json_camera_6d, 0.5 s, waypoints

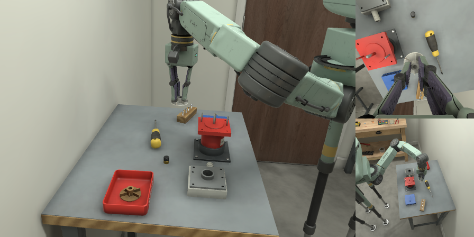R 7 -76 868, -3 90 43, -94 -17 28, 15. Base. Camera 473, 4 -90 -43
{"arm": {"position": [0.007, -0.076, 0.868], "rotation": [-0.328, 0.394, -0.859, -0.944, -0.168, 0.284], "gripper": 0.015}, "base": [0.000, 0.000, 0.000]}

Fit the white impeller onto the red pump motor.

{"arm": {"position": [0.010, -0.078, 0.866], "rotation": [-0.336, 0.391, -0.857, -0.941, -0.178, 0.288], "gripper": 0.000}, "base": [-0.088, 0.050, 0.000]}
